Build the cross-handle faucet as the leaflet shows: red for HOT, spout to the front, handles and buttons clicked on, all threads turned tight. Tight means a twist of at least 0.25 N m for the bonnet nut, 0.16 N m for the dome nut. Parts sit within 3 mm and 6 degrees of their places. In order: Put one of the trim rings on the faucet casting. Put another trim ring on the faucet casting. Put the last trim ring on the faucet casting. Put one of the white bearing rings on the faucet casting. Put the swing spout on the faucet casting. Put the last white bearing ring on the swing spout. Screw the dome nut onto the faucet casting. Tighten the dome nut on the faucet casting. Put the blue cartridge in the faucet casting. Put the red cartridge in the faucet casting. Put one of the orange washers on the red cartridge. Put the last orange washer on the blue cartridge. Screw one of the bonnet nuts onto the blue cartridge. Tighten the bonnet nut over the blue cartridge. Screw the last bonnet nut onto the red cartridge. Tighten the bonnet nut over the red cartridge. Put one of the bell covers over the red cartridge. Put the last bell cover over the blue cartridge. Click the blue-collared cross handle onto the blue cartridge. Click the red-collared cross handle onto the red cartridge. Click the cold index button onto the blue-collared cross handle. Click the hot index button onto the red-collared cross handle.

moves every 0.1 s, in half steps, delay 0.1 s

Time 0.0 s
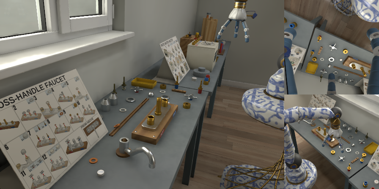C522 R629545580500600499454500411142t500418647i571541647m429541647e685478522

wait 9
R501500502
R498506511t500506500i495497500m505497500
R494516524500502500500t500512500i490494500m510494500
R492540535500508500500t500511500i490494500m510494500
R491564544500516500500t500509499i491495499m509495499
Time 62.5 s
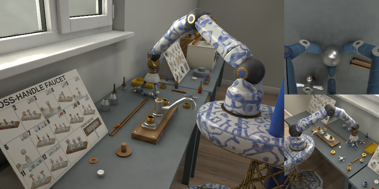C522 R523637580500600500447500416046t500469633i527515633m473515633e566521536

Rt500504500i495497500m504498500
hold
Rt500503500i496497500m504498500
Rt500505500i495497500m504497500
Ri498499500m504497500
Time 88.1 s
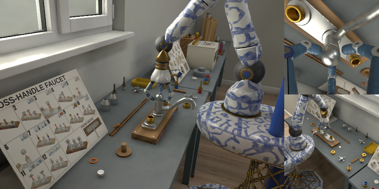C522 R527608500500600500480500402042t500471632i525515632m476515632e582485494

Rt500505500
Rt500499500i496497500m504498500
Ri496498500m504498500
Ri496498500m504498500
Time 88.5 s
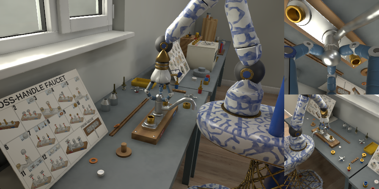C522 R527607500500600500480500402034t500474633i522512632m479512632e582485494

Rt500502499i497499498m502499498
Rt500507497i492496495m508496495
Rt500511495i487493491m513493491
Rt500511495i486492491m514492491
R500498500500504500500i486492491
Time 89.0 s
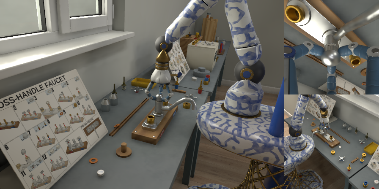C522 R527608500500600500480500402030t500475632i519511632m481510632e582485494

R500498500500524500500
R500498500500550500500
R500498500500578500500
R500498500498596501500
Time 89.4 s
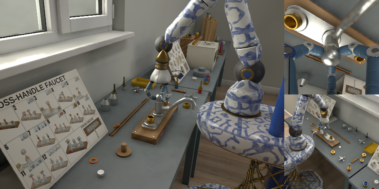C522 R527608500500600500456500410030t500475632i520511632m482511632e582485493

R500498500498604501500
R500498500500606500500
R500498500500606500500
R500498500499606503500
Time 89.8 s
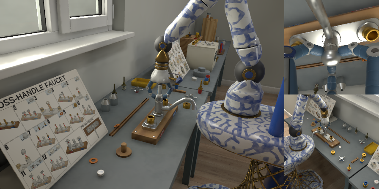C522 R527608501501600500410500457029t500475632i520511632m482511632e581485490

R499498498499606503500
R499498498500606500500
R499498498500606500500
R499498498500606500500
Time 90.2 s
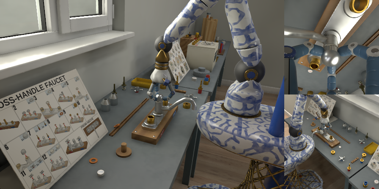C522 R527608501501600500409501542029t500475632i519511632m481511632e580485487

R499498498499606503500
R499498498499606503500
R499498496500606500500i486494492m514492491
R499498496500602500500
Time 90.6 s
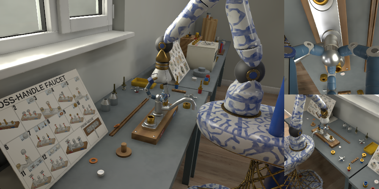C522 R527608501500600500465500594029t500476632i519511632m481511632e580484484

R499498496500586500500
R499498496500570500500
R497498499500554500500
R497498499501542502500i486492490m514491490
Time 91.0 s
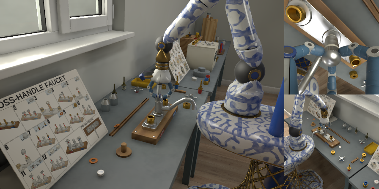C522 R528608501501600500524500597029t500477632i519512632m481512632e579485482

R497498499501538502500
R497498499500538500500
R497498497500536500500
R497498497500536500500
